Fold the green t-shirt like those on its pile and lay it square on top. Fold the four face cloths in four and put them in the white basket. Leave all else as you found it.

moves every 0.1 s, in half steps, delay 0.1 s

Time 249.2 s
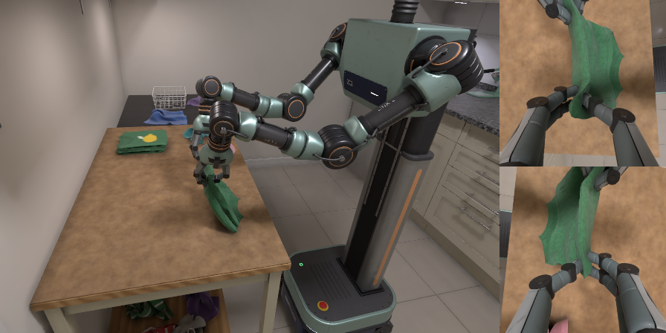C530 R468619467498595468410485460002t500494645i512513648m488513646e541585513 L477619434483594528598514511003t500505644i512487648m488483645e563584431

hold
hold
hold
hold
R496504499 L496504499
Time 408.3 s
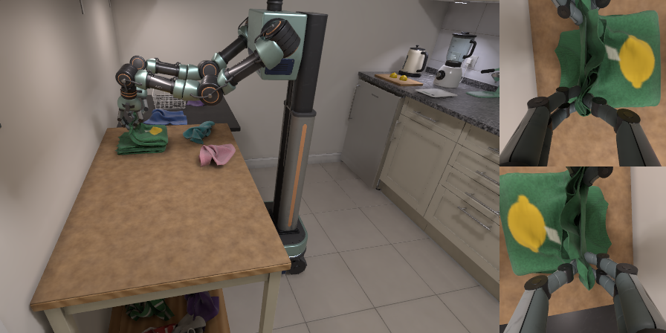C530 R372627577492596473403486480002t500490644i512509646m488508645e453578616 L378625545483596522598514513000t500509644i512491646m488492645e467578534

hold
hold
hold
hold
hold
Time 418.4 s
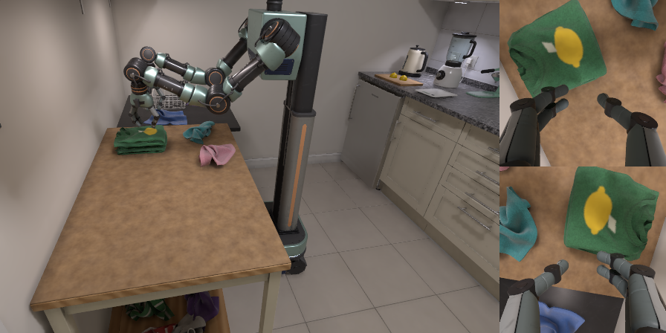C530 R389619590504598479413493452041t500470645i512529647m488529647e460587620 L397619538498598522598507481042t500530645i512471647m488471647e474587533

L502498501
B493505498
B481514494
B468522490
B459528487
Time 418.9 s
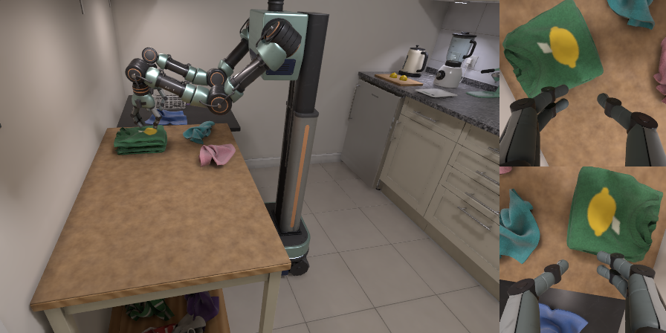C530 R393620590504598478412494453041t500470645i512529647m488529647e464587618 L401619538499598521598506480042t500530645i512471647m488471647e478587531

B456530486
B458530487
B466524490
B476517492
B490507496
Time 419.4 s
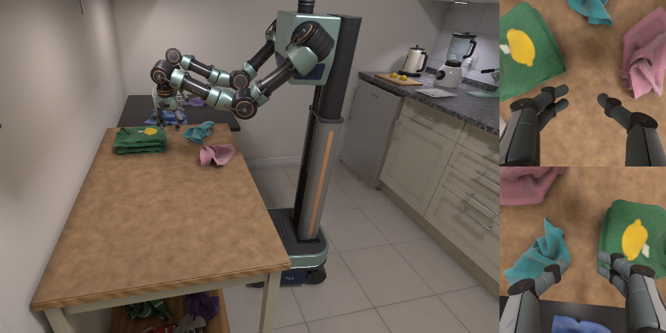C530 R419618583502598479410493457041t500470645i512529647m488529647e490587610 L425618531499598522597507475042t500530645i512471647m488471647e499587522

B495504497
R498502506 B490508493
B481517486
B472525480
B464532475
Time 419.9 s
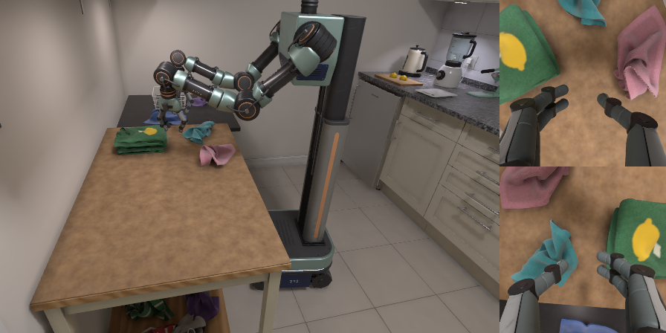C530 R425620585503598478409493460041t500470645i512529647m488529647e499587607 L429619532500598521596506472042t500530645i512471647m488471647e505587520

B457538471
B455541468
B454542467
B452543465
B454542466
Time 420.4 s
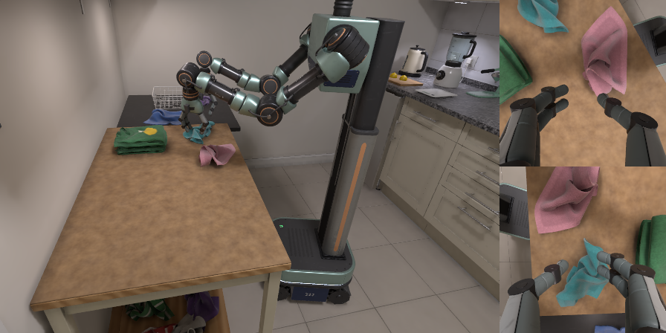C530 R455619581499598478405493471041t500470645i512529647m488529647e527587596 L452619528502598522592506461042t500530645i512471647m488471647e524587508

B457540469
B460536472
B465531475
B472525479
B480518485
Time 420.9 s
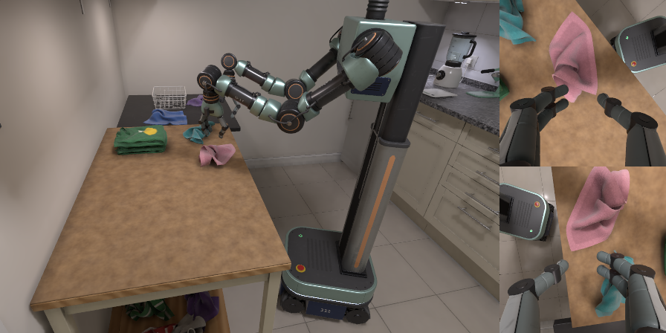C530 R480619574497598479402493482041t500470645i512529647m488529647e555587581 L471618522504598522587507451042t500530645i512471647m488471647e541587494

B487511491
hold
hold
hold
hold
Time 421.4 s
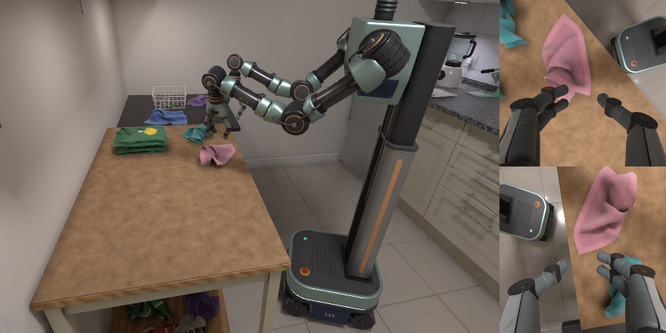C530 R484619573497598479402493484041t500470645i512529647m488529647e562587577 L475619522505598521586507449042t500530645i512471647m488471647e545586491

hold
hold
hold
hold
hold
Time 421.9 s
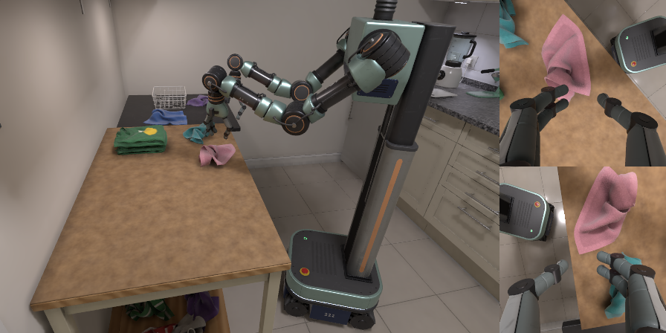C530 R485619573496598479402493484041t500470645i512529647m488529647e562587577 L475619521505598521586507449042t500530645i512471647m488471647e546587491

hold
R501512498502496501500 L502508494499502502500t500499500i500501500m500501500
R498528496502494501500 L501522488499506504500t500495499i500505499m500504499
R494546495502490501500 L499536484499508504500t500498500i500502500m500502500
R491560496503486502500 L496546485499510504500t500495499i500505499m500504499
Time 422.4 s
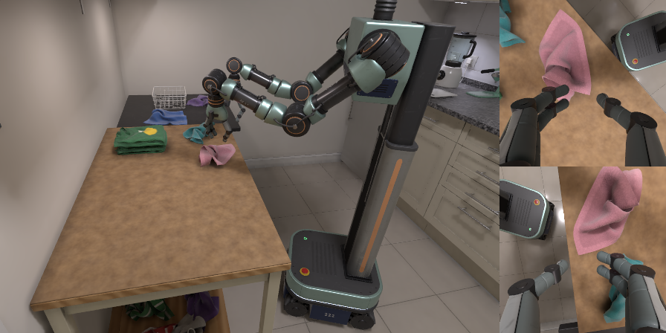C530 R484623573497598479402493481041t500470645i512529647m488529647e562588577 L475622520504598521584508446038t500528645i512473646m488473646e546588490

R494566495505486504500 L497550488498512506500t500501500i500499500m500500501
R495568494505486504500 L499550492498512506500
R498566493503490502500 L502548497498508506500t500502501
R499564492502494501500 L503548502499506504500
R500550493 L502536507
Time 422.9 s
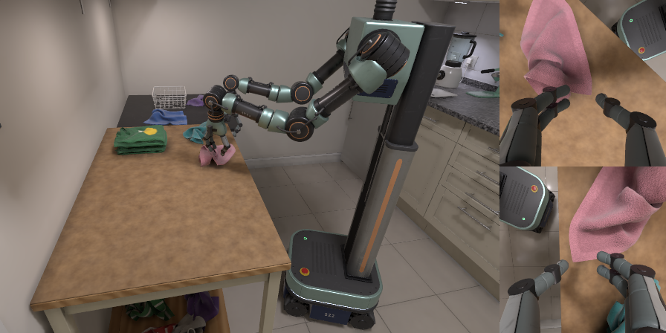C530 R482642571498598482405492469041t500470645i512529647m488529647e563588576 L474637518501598519578511439038t500528645i512473646m488473647e549591487

R502534494 L502526507500500500500
R502518497
hold
L503498500
hold
hold
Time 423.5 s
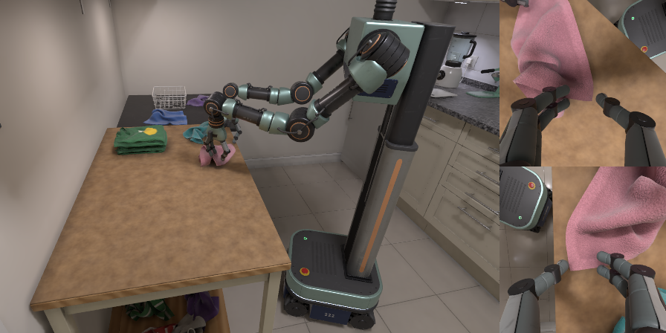C530 R482649570497598482405492468041t500470645i512529647m488529647e563588576 L474642519501598519578511438038t500528646i512473646m488473647e550592488

L502504501
R501500498 L503510502
R501502498 L502518504
R503502500 L502524504
R503502500502500501500 L502526504
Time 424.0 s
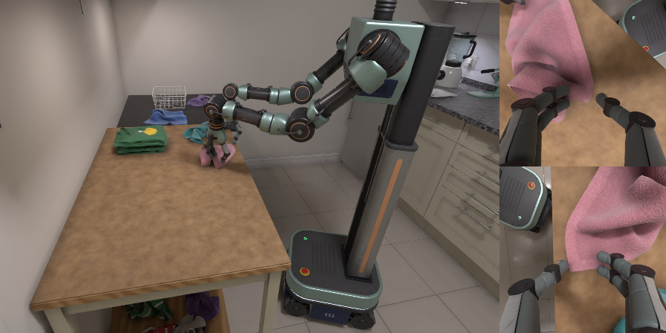C530 R481650570497598482405492468041t500470645i512529647m488529647e563588576 L474645520501598519578511438038t500528646i512473646m488473647e550592488

R504504498 L504524505
R502502497 L504520505
R501500498499500502500 L503514502
hold
R504500501 Lm500500499
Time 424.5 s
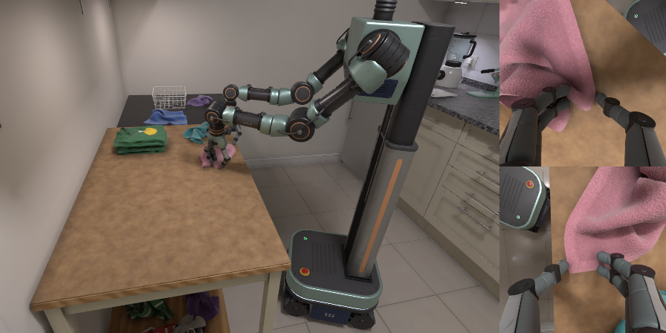C530 R481651570496598483406491468041t500470645i512529647m488529647e563588576 L474651521501598519578511438038t500528646i512473646m488473647e550592488

hold
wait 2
L502500501
R501500498
R501502498 L502502501
R501504498 Li500499501m500499501
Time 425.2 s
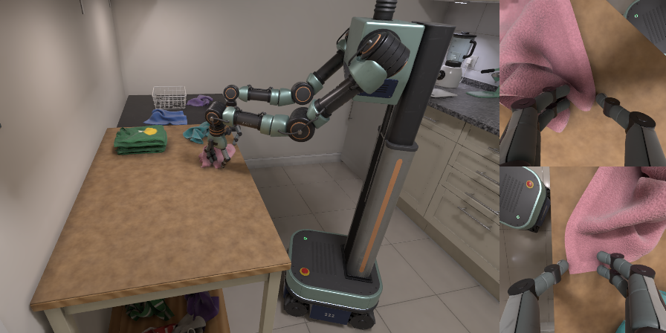C530 R482651570496598483406491468041t500470645i512529647m488529647e563589576 L474651521501598519578511438038t500528646i512473646m488473646e550592488

R501504498 L503502500
R503504500
R503506500 L503502500
L502504501
Rt500499501
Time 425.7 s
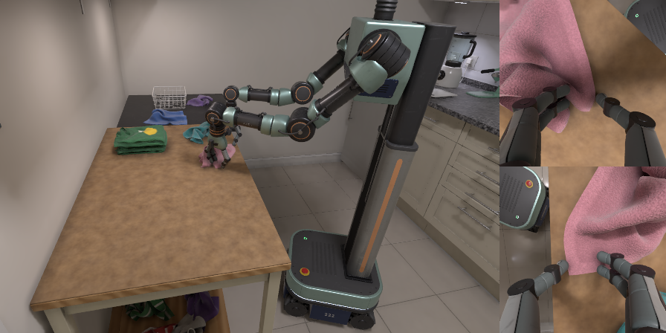C530 R481652569496598483406491468041t500470645i512529647m488529647e563588576 L474651521501598519578511438038t500528646i512473647m488473647e550592488

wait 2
Rt500504501i500495500m500495500 Lt500495500i500505500m500505500
hold
Rt500505500i500495500m500495500 Lt500495500i500506500m500505500
Rt500506500i500495500m500495500 Lt500495500i500506500m500505500
R501504498i500495500m500495500 Lt500495500i500506500m500505500
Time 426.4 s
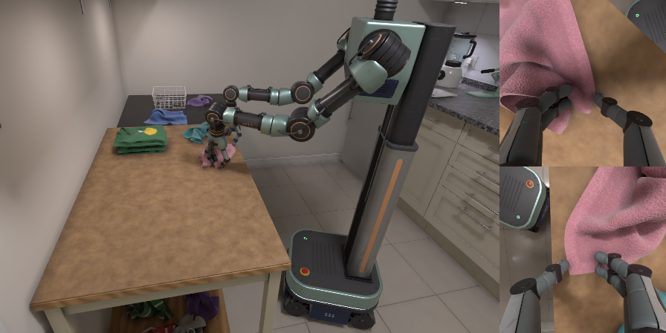C530 R482652570497598483405491468036t500471646i512524647m488525647e563588576 L474652521501598519578512438030t500524646i512478647m488477647e550591488

Ri500495500m500495500 L501504498t500495500i500506500m500505500
Rt500507499i500495500m500495500 L501504498t500494500i500507499m500505500
Ri500495500m500494500 Lt500494500i500507499m500505500
Rt500507499i500495500m500494500 L503504500t500494500i500507499m500505500
Rt500506500i500494500m500494500 Lt500494500i500502499m500505500
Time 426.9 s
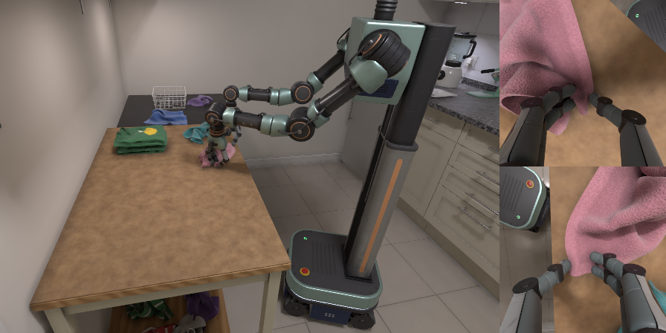C530 R482652570497598483405491468027t500475646i512518647m488520647e563588576 L474652521501598519578512438018t500517646i512482647m488483647e550591488

R503504500t500506500i500494500m500493500 L504504498t500494500m500505500
Rt500505500i500494500m500493499 L504506498t500494500m500506500
R506506499t500506500i500494500m500492499 Lt500493499m500506499
Rt500506500i500494500m500497499 Lt500493499m500507499
Rt500506500i500494500 L503504500t500493499i500502500m500507499
